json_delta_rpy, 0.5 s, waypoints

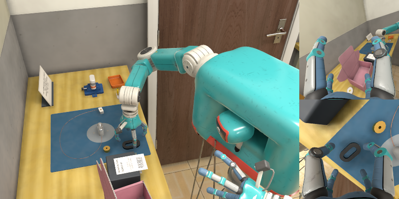R 256 -389 52, 1 0 -100, -34 -94 -1, 90, tips 0 -52 123, 51 0 123, 0 52 123, -51 0 123. L 370 117 382, 38 -92 -7, -83 -38 42, 126, tips 0 73 123, 73 0 123, 0 -73 123, -73 0 123. Base. Camera 752 407 996, -46 -63 -62, -80 59 0

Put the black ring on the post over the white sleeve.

{"right": {"position": {"x": 0.0, "y": -1.2, "z": -11.8}, "grip": 0.61, "thumb": {"thumb_x": 0.0, "thumb_y": 7.1, "thumb_z": 0.0}, "index": {"index_x": -10.0, "index_y": 0.0, "index_z": 0.0}, "middle": {"middle_x": 0.0, "middle_y": -10.0, "middle_z": 0.0}, "ring": {"ring_x": 10.0, "ring_y": 0.0, "ring_z": 0.0}}, "left": {"position": {"x": -0.2, "y": 0.0, "z": 0.0}}, "base": {"forward": -0.1, "left": 0.0, "turn_left": 0.0}}
